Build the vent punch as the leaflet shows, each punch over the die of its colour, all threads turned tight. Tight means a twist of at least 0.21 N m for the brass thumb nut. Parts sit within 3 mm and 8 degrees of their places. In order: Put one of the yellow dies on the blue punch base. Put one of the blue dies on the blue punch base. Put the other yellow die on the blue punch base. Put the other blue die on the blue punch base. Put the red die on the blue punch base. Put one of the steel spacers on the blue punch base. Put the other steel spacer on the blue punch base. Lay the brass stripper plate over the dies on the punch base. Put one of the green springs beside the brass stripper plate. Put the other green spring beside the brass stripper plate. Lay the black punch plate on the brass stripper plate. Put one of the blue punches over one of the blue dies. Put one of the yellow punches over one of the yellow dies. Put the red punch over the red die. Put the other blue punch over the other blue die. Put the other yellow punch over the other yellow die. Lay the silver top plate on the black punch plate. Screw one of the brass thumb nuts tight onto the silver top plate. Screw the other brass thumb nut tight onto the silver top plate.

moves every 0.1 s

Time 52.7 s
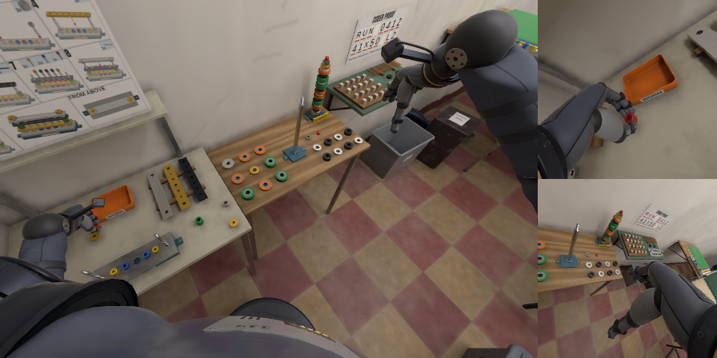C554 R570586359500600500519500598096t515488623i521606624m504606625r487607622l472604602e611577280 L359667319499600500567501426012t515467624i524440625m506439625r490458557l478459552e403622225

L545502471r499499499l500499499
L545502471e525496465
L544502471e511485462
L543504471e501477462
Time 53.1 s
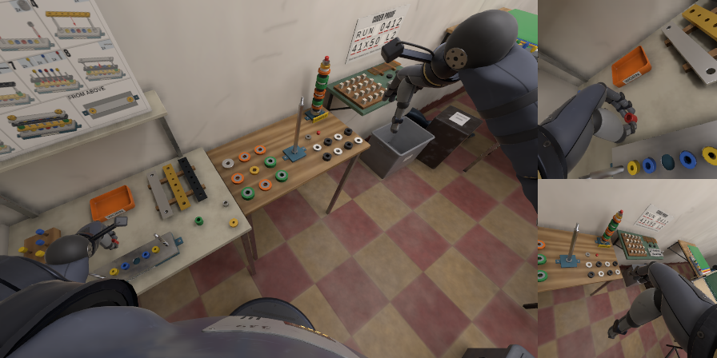C554 R570586359500600500519500598096t515488623i521606624m504606625r487607622l472604602e610577280 L378667307499600500567501425012t515467624i524440625m506439625r490458556l478458551e413620209

L541506473e498476466
L533508479e498481476
L524510485e498487485
L512507493
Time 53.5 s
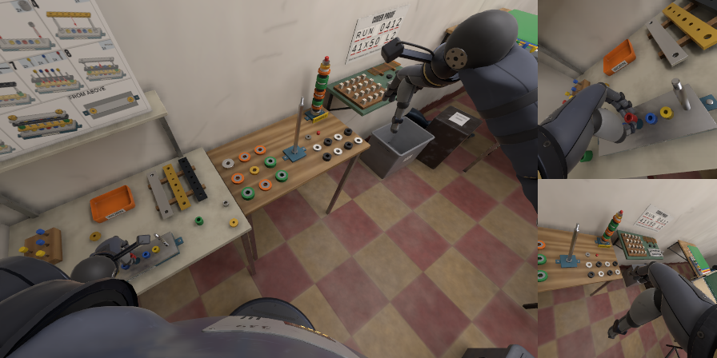C554 R570586359500600500519500598096t515488623i521606624m504606625r487607622l472604602e611577281 L393671297499600500567501425012t515467624i524440626m506439625r490458556l478458551e413612198

L503502498
L500500500
hold
L500500500500500499500
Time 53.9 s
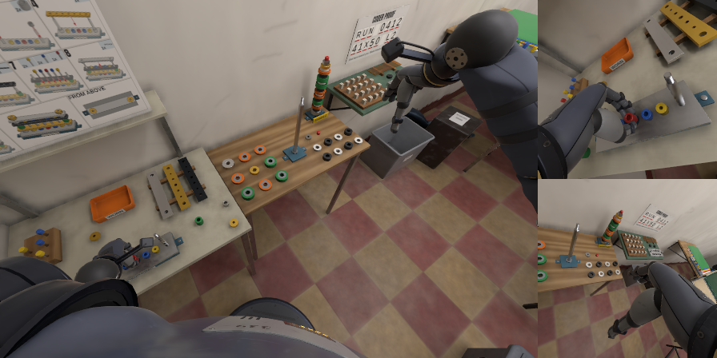C554 R570586359500600500519500598096t515488623i521606624m504606625r487607622l472604602e611577280 L394671296500600500567500425012t515467624i524440626m506439625r490458556l478458551e413612198

L500502500
L500504500
L501504500500498500500e501501501
L501503500500495500500e501502502
